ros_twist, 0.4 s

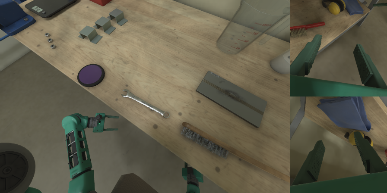R 302 -337 382, 80 14 -58, -53 61 -59, 60. L 199 223 531, 49 -69 -53, -82 -57 0, 66. Base. Camera 247 31 1202, 30 20 -93, 55 -83 0

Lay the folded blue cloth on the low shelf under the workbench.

right_twist: {linear: {x: 0.005, y: 0.001, z: 0.082}, angular: {x: 0.32, y: 0.05, z: -0.23}}
right_gripper: {position: 0.060}
left_twist: {linear: {x: 0.000, y: 0.000, z: 0.000}, angular: {x: 0.00, y: 0.00, z: 0.00}}
left_gripper: {position: 0.066}
cmd_vel: {linear: {x: 0.000, y: 0.000}, angular: {z: 0.000}}
